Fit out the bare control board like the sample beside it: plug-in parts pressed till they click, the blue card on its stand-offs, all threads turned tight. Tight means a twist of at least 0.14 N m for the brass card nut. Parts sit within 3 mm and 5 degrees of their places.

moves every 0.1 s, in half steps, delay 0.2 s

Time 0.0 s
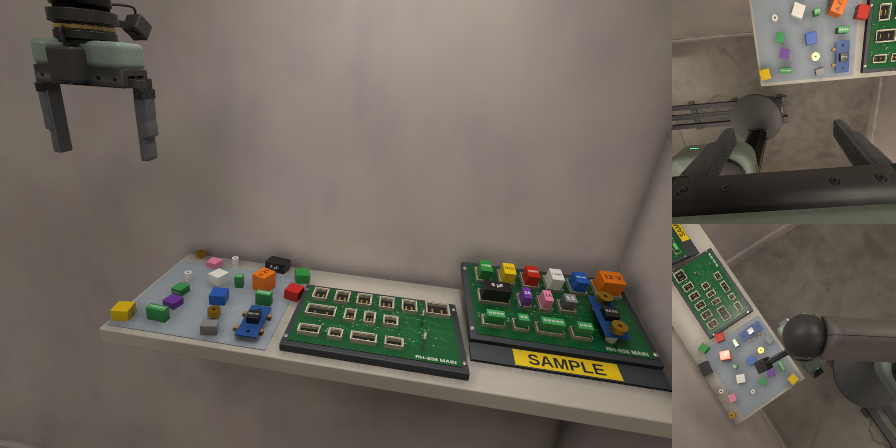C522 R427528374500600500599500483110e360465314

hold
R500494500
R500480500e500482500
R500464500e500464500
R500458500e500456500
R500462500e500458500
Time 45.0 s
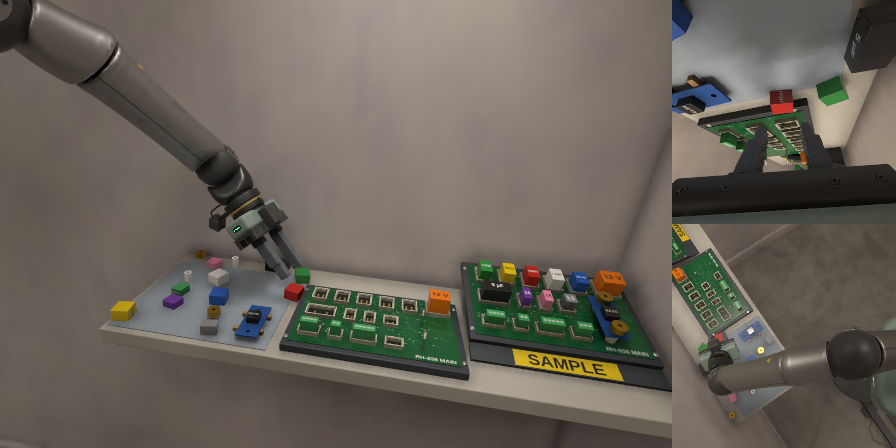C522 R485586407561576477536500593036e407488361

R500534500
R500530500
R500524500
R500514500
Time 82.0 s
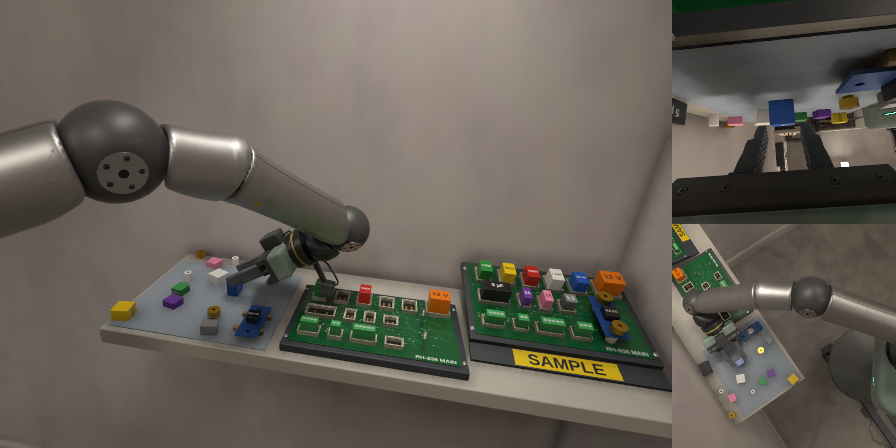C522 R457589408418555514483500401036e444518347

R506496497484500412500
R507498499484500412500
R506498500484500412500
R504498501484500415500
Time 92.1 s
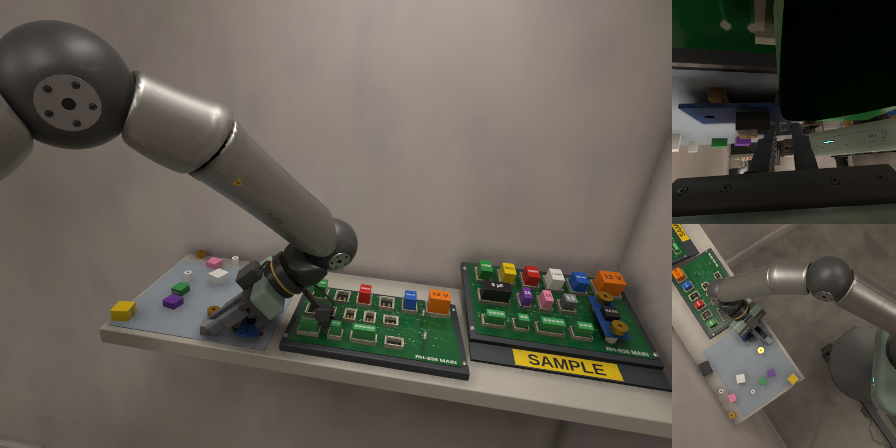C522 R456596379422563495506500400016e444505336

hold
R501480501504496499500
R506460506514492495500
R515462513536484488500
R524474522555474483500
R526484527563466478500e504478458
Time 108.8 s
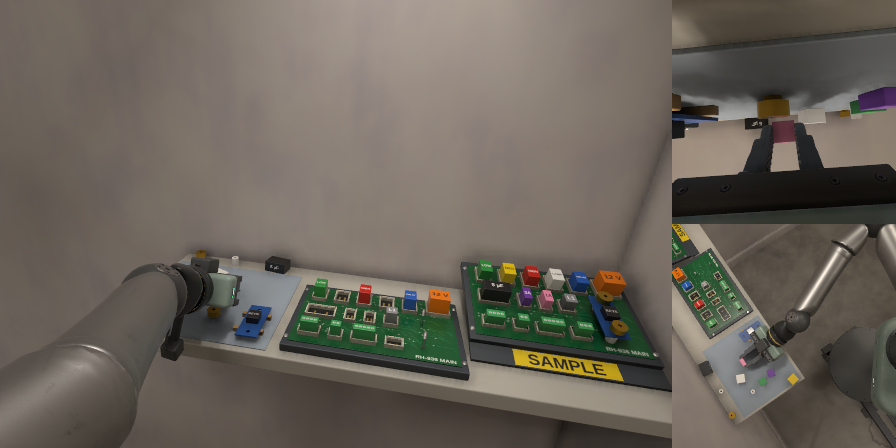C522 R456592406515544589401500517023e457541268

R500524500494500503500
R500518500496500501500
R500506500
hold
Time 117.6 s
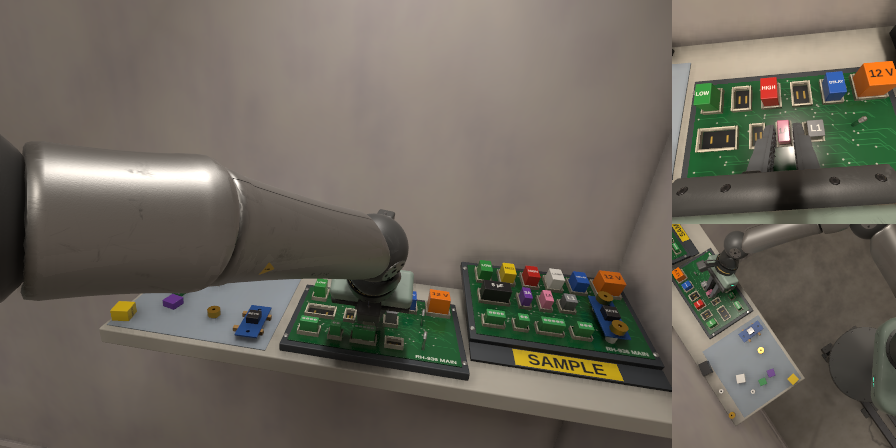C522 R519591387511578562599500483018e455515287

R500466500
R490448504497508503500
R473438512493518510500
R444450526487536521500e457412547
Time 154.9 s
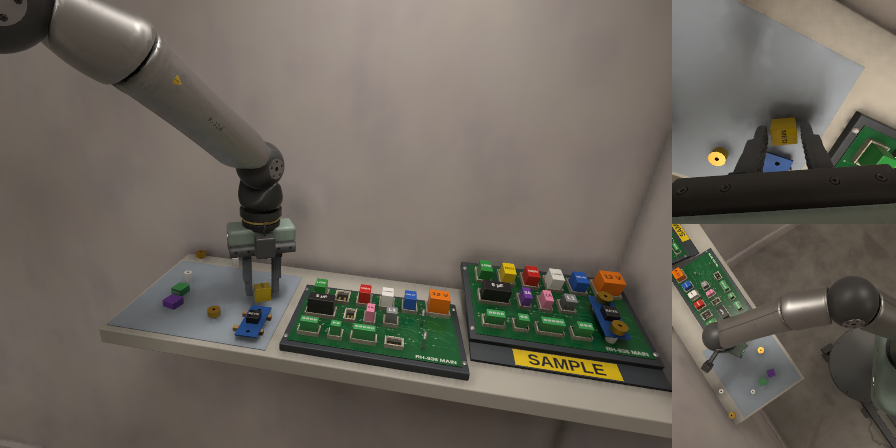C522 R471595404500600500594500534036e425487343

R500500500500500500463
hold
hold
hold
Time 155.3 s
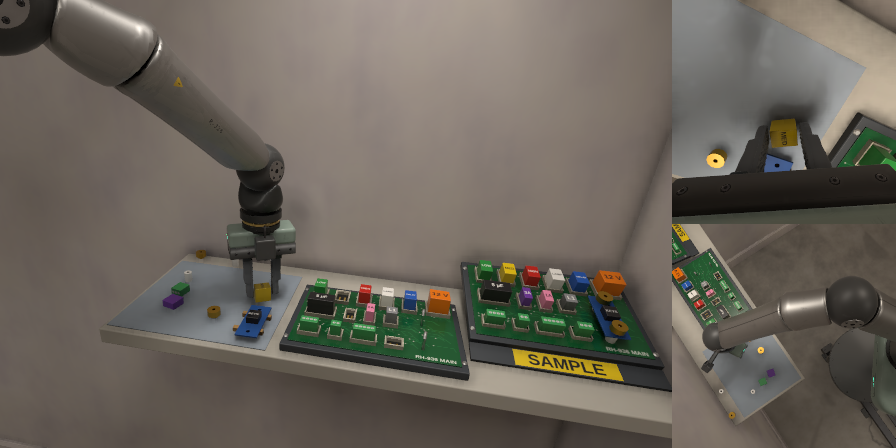C522 R471596404500600500594500534027e425488344

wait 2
R500478500
R503454500500498500500
R514440497500488500500
R533442496501474501500
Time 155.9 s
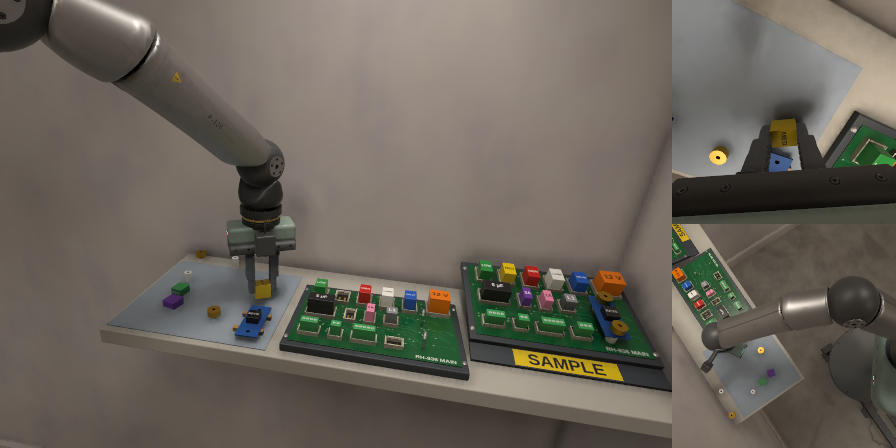C522 R471592404500600500594500534026e425487343

R562462495501450501500
R589484494500426500500
R601498495500418500500
R601502495501418499500
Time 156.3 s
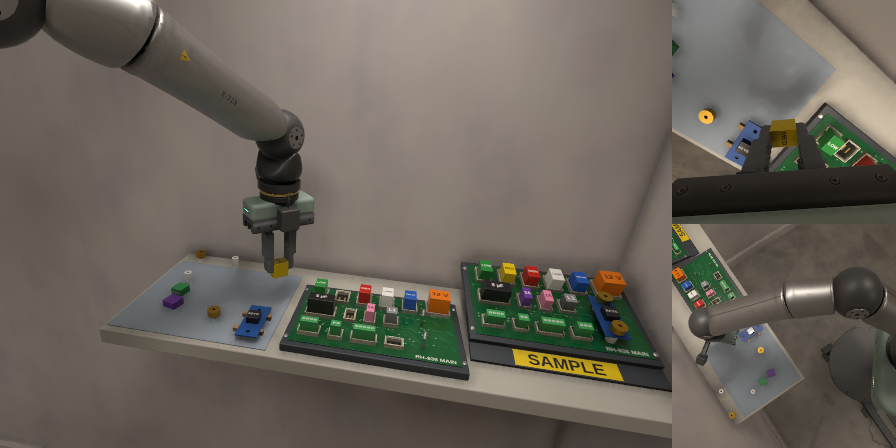C522 R481582403500600500580500560026e427486339

R592512494501422499500
R581522494500432500500
R552528497500456500500
R521530499501482499500
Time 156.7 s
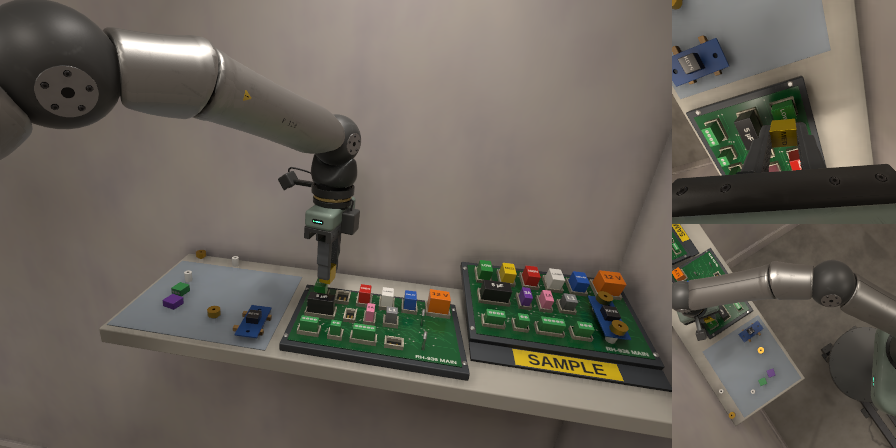C522 R503584402499600500531500595026e440502339

R504518501500494497500
hold
R499502501
hold
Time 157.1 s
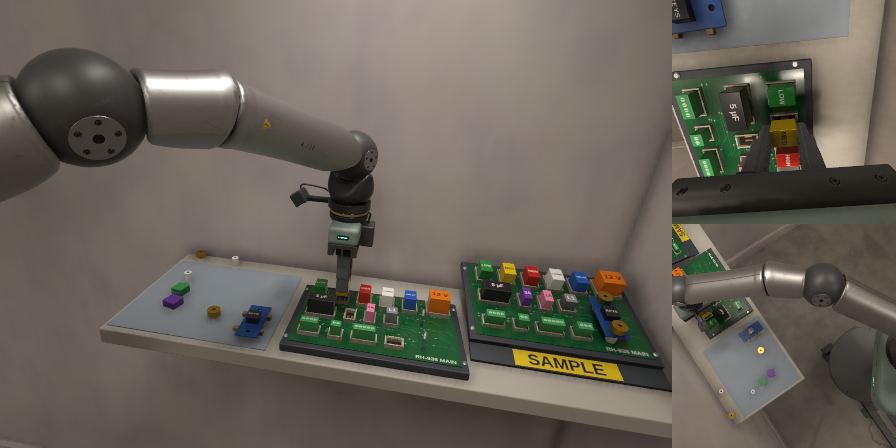C522 R508589401500600500517500599026e444510340

hold
R500510500501500501500
R499520501
R499530501
R499534499
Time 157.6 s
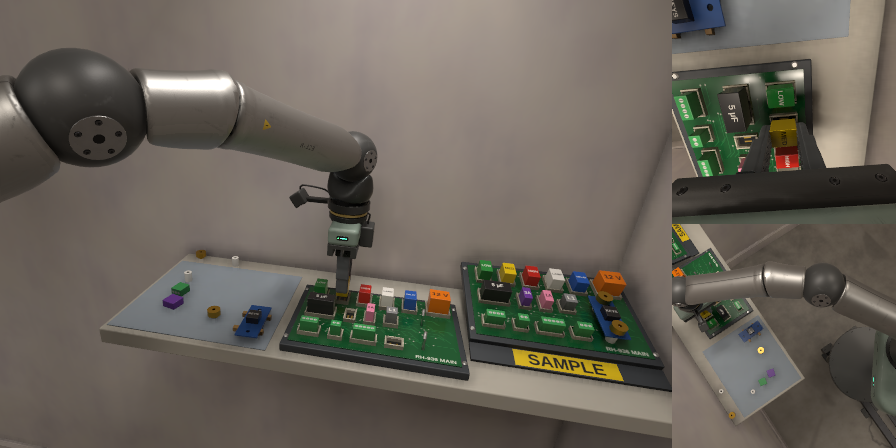C522 R508589402500600500517500599026e445510340

R500544500
R499548501
R499548501
hold
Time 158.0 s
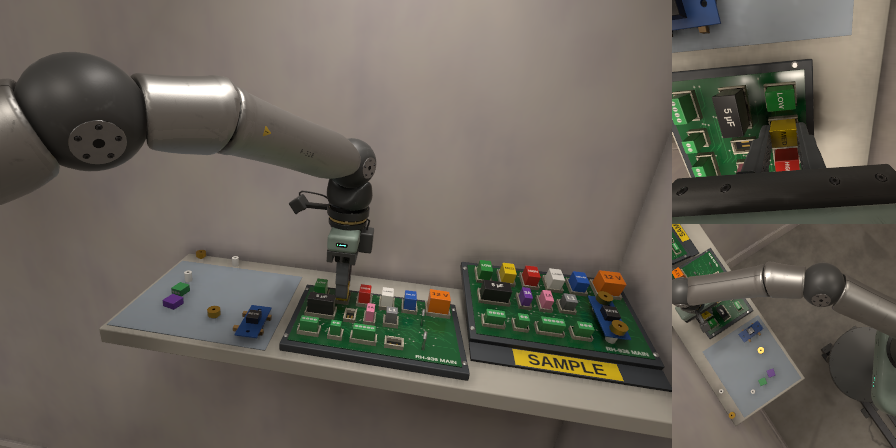C522 R508592402500600501517499599026e445511340

hold
R499522499
R499502499
R497498500500500503500
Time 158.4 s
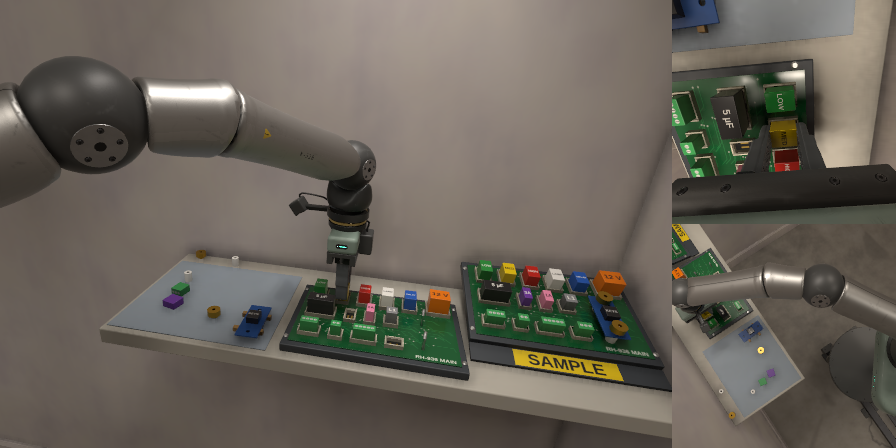C522 R508592402500600501517499599026e445512340

hold
hold
R499498499500500503510
R499498499500500503507
hold
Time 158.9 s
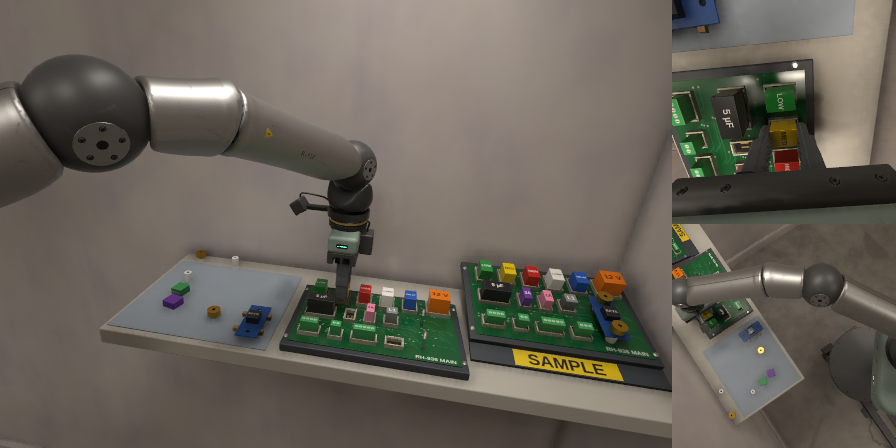C522 R508592402500600501517499599026e445511340

hold
R499488501
R499464501500502500500
R480452502501516499500
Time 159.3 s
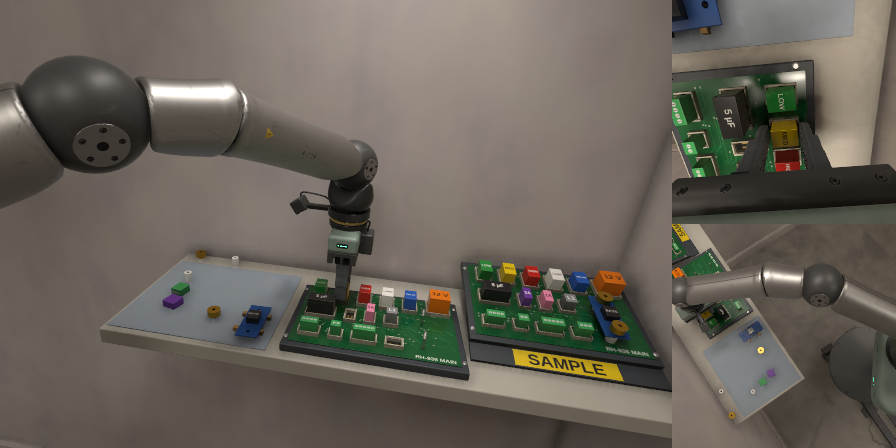C522 R507592401499600501517500599033e445512340

R445456503501538499500
R414470503503558500500
R394486502506572500500
R385498502506578500497
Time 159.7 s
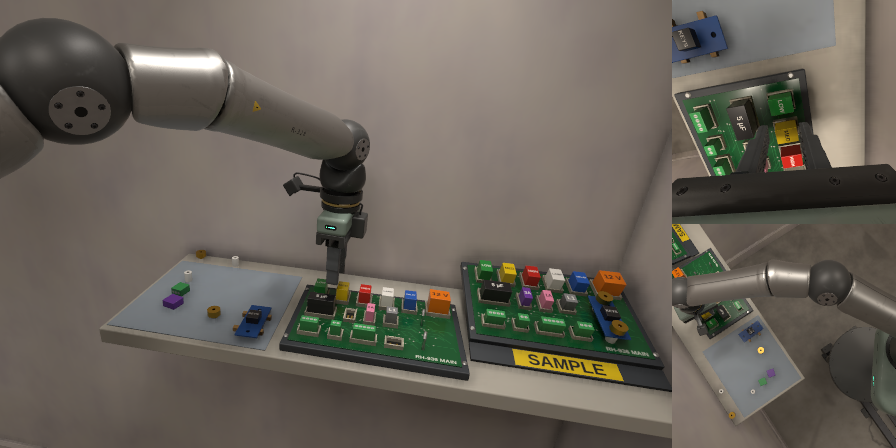C522 R502583402500600502531499595033e441502338

R384500504504580501500
R383500505506580503500
R383500502507580504500
R383498502507580504500
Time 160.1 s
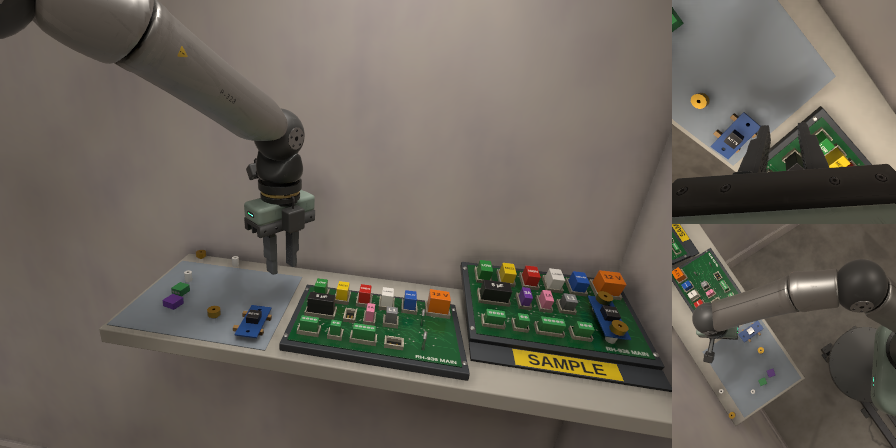C522 R480582403502600505573495568030e426483336

R384498504508580506500
R385502505508578506500
R390510504507576507500
R417520503506558506500
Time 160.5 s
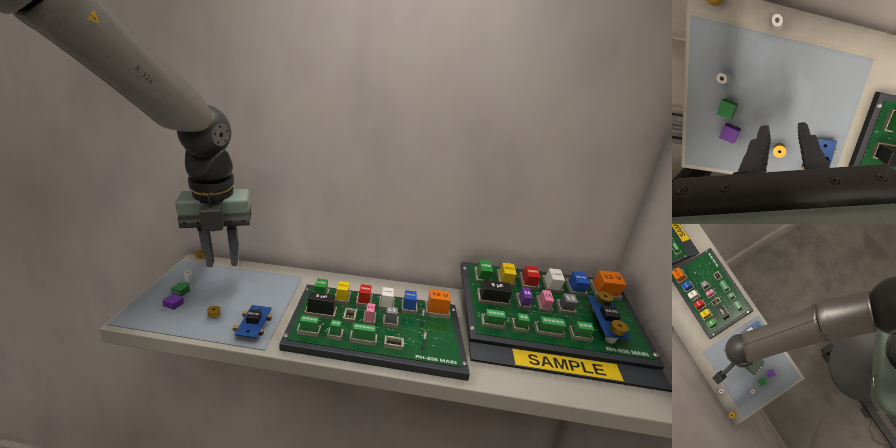C522 R451581404504599510600495504030e408471336

R458528502504530504500
R486526500501512501500
R497514500
hold
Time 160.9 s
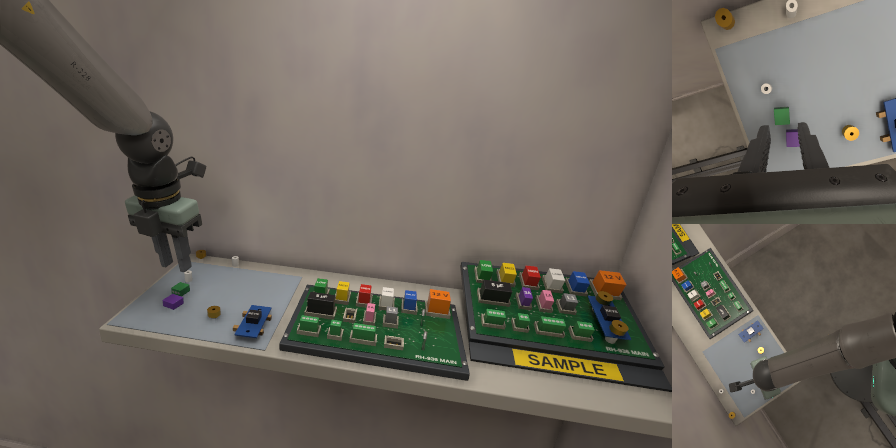C522 R433585404506599513593500463030e397467338

hold
hold
hold
R500514500500498500500
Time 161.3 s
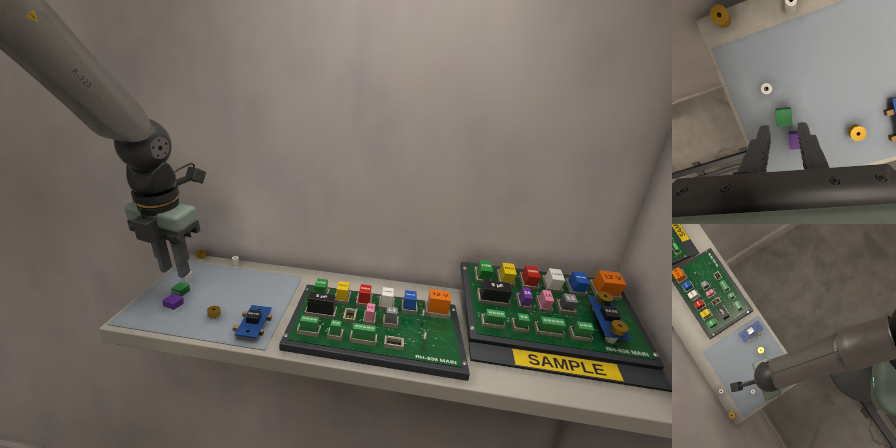C522 R432587404506599513592500461030e397467338

R500528500
R500534500501498501500
R500536500
R500532500
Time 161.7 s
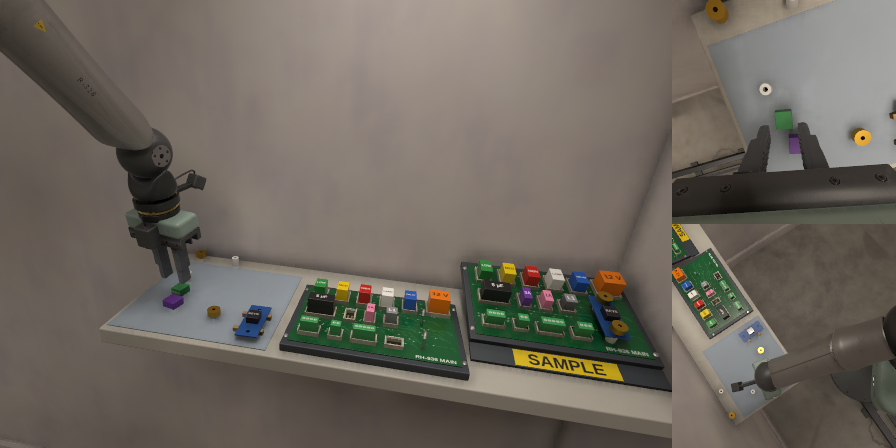C522 R432591404505599513593500462030e398469340

R499524501
R500512500
hold
hold
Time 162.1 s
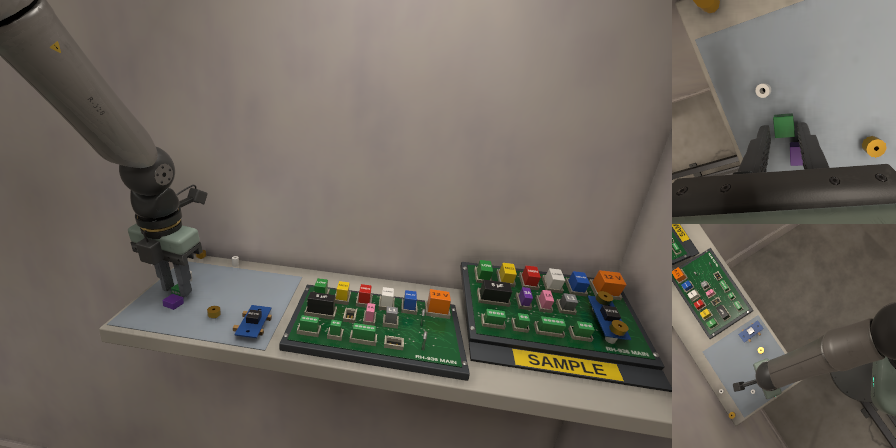C522 R432597405505599514593500463030e401471343

R500500500500500500469
hold
hold
hold
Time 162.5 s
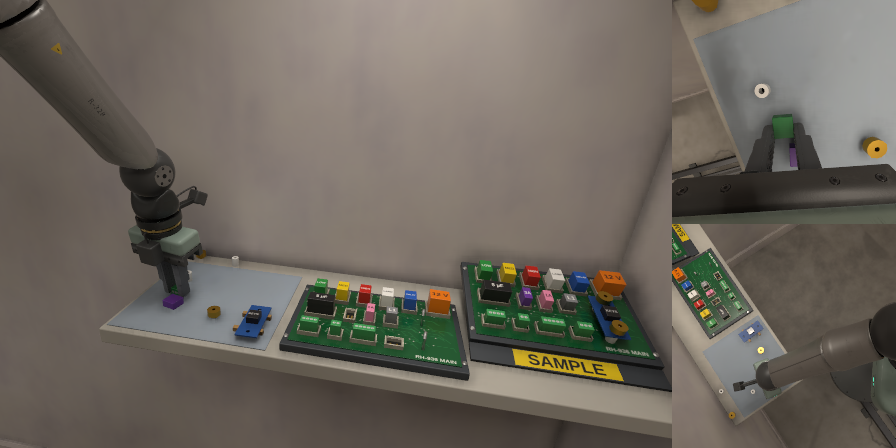C522 R433597404505599514593500463021e401472343

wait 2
R500476500
R501452499500502500500
R516440493506514500500
R534440489514528503500
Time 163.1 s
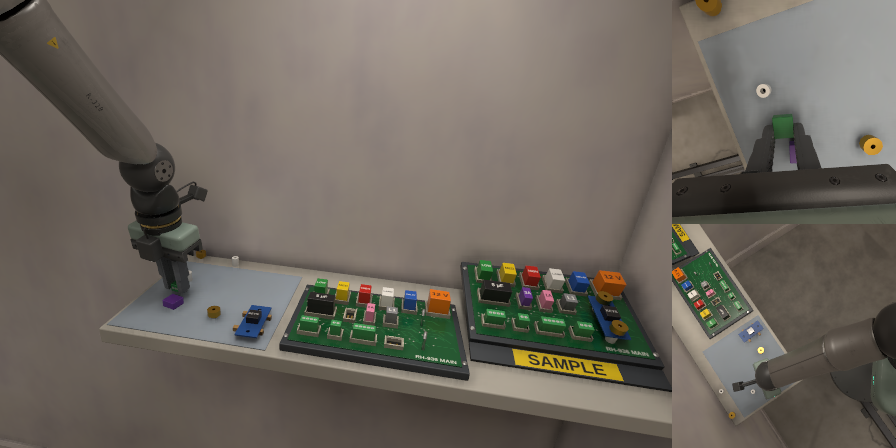C522 R433594404505599514593500462020e401471342

R558460480525550509500
R580484473537568515500
R591496470539574520500
R592496469541574525500
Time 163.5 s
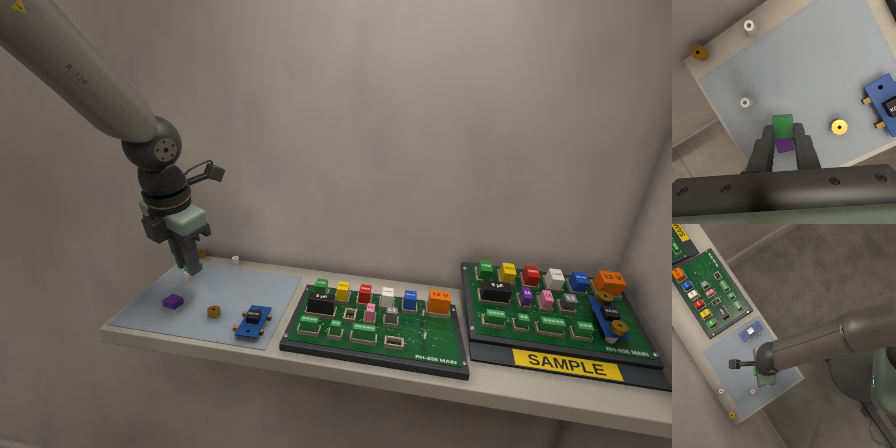C522 R442583401507596526577512438020e399466333

R590496469543572530500
R591496468543570533500
R592496469543566539500
R591496470545564543500
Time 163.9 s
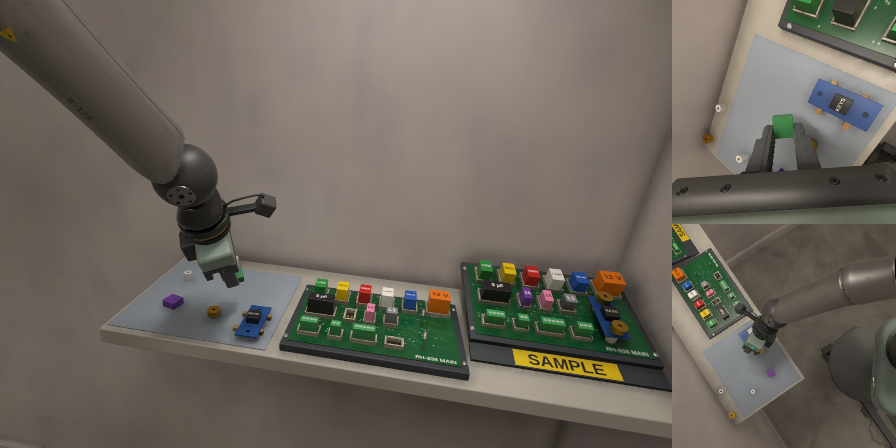C522 R463583394509586551527547416020e412467319

R591496468546560547500
R590496469547556552500
R591498470547552555500
R591498470547548557500
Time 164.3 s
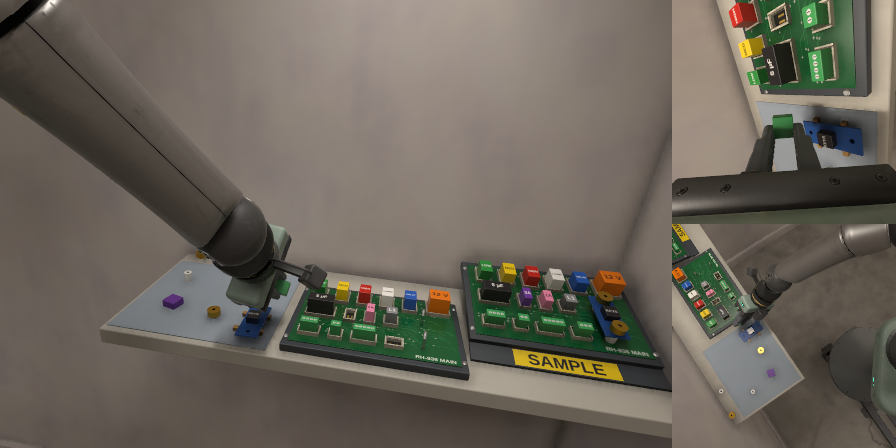C522 R483582387513568572468572438020e430477299

R591496470547542560500
R591496468547538563500
R590498469547532566500
R588500470547526569500
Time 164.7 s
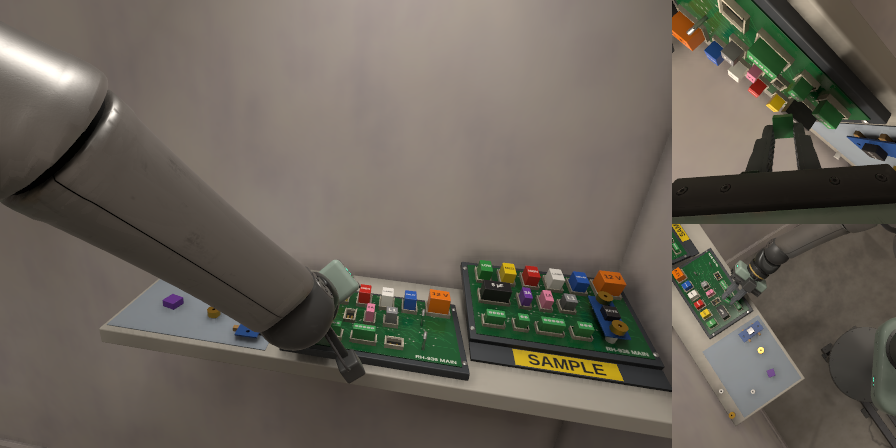C522 R503581380515545588422560483020e442492286

R584508472544522566500
R575516474539516560500
R548526484526510539500
R518532493511504517500
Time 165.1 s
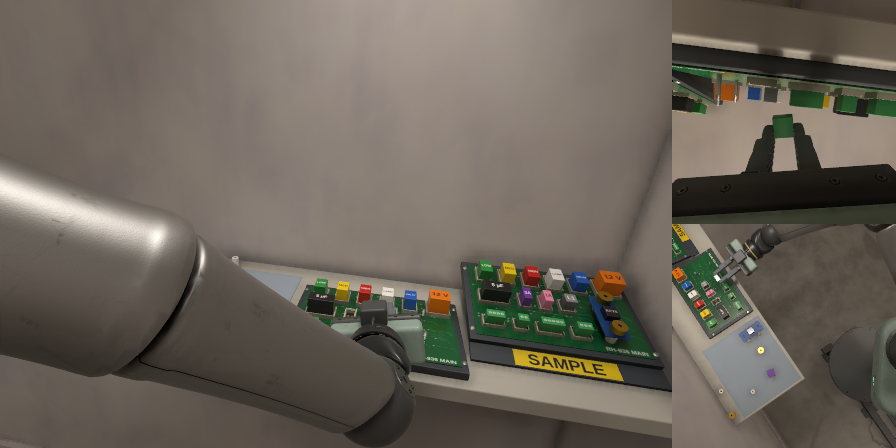C522 R522582374516520597402514513020e452510282

R504520499504502504500
hold
hold
hold
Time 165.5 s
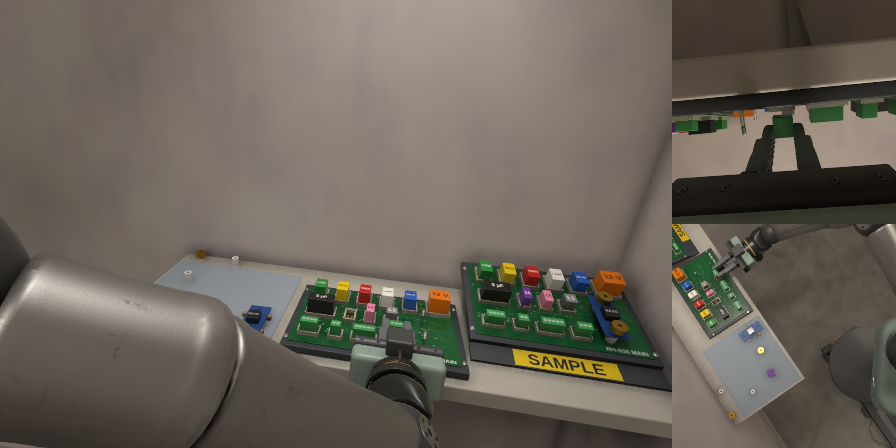C522 R527587372516513598401499517020e456521281

hold
R500510500499500501500
R499520499497500500500
R500528500494500500500
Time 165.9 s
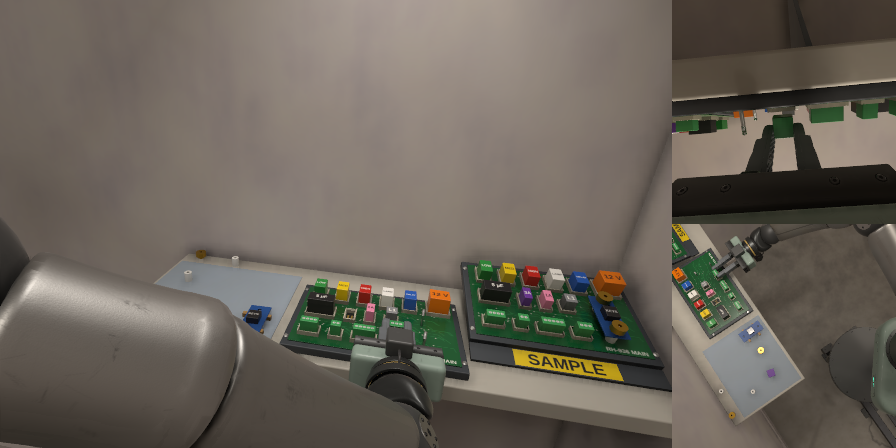C522 R527587372516514598401499517020e456521281

R499534501493500501500
R499540501490500504500
R500544500487500504500
hold
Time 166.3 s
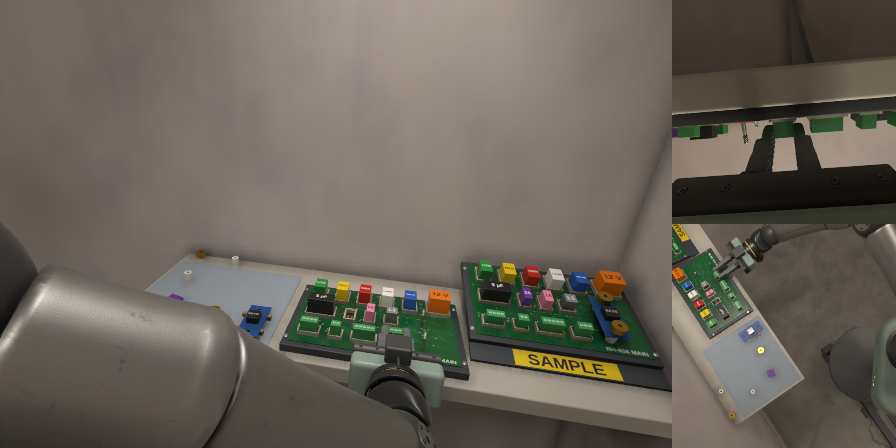C522 R527590372517515597401500517020e457523282

R500540500
hold
hold
R499520501494500503500
R499502501499500501500
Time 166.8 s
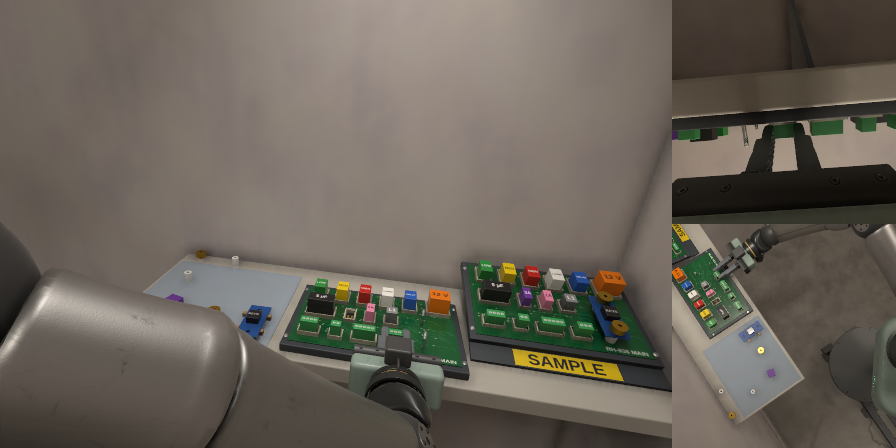C522 R527591372516515598401500516020e457523282

R499498501501500501500
hold
hold
R499498501500500500510
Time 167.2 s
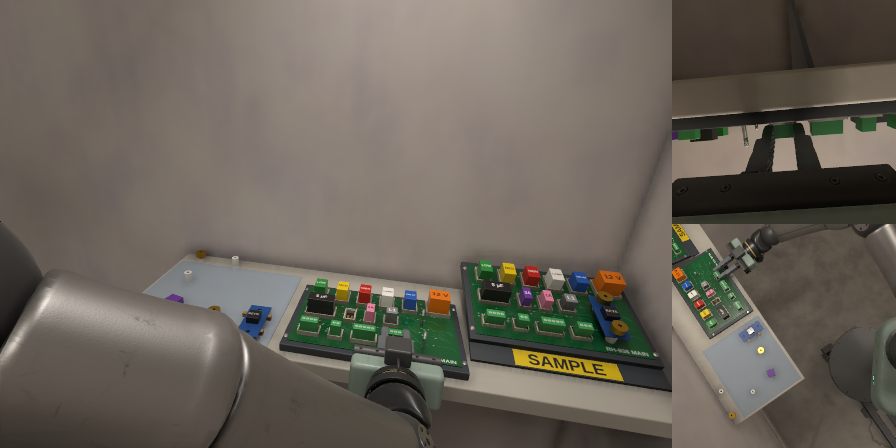C522 R527591372516515598401500516020e457523282

R500498500500500500508
hold
hold
R500488500
R500466500
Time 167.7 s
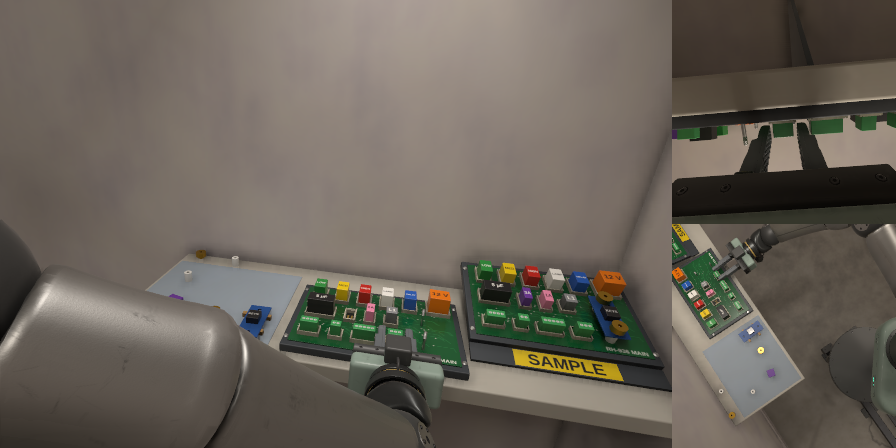C522 R527590372516515598401500516028e457523282

R494448503497500497500
R483438505492500494500
R456446512476500484500
R420470521458498471500
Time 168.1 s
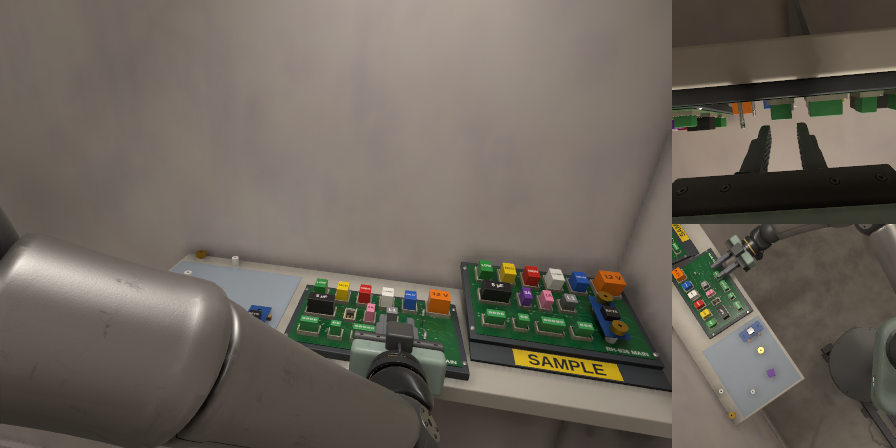C522 R526584372516516597401501517028e455517282

R398490527445492464504
R391500528440488461500
R389502529438486462500
R389502529438482465500
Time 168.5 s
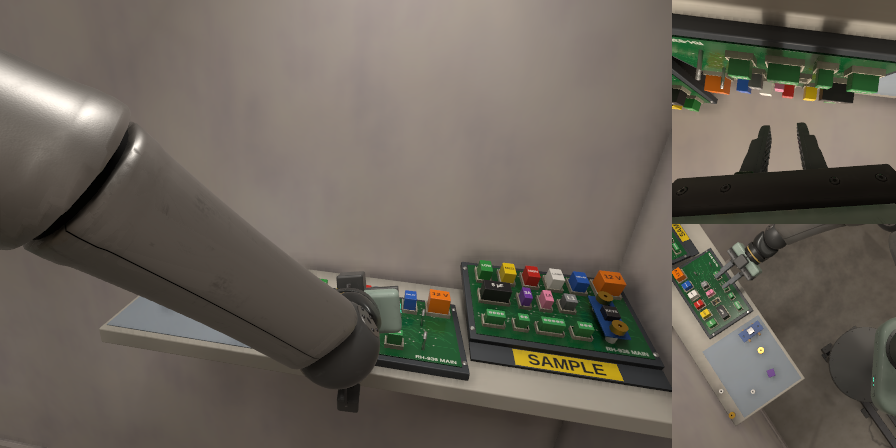C522 R514576376519535592403520513028e443493285

R398502527443480469500
R413502523449482477500
R425502520455482482500e421454579
R432502519461482485500e425466575
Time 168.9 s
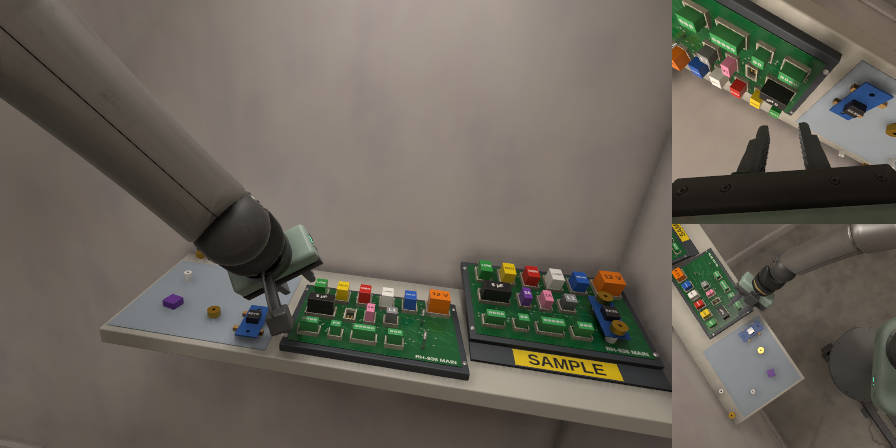C522 R487576383525570567415548481032e423472300

R440502516465486487500e427474574
R445502515468486490500e431482567
R446502513469486491500e433488560
R443502516466484491500e435492554
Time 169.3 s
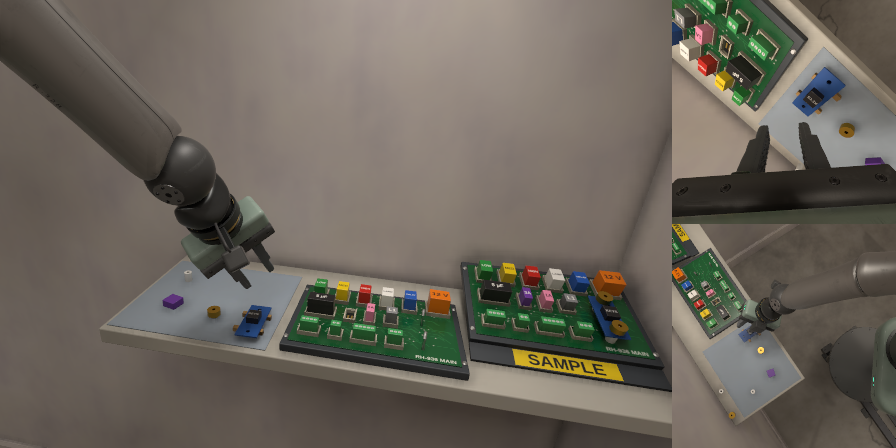C522 R471576387527584547425549456032e406464317

R436502517463482491500e441494549
R433500517462482492500e450498540
R429502519458480494500e458502535
R415502524448474492500e460508545
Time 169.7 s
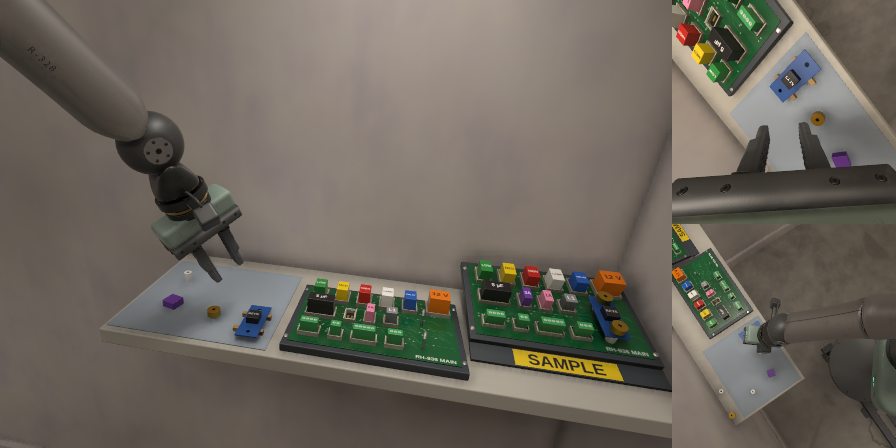C522 R458577390529592528435540435032e392462328

R405506525442470495500
R418524521451474498500
R445542515466482499500
R472546508483492500500
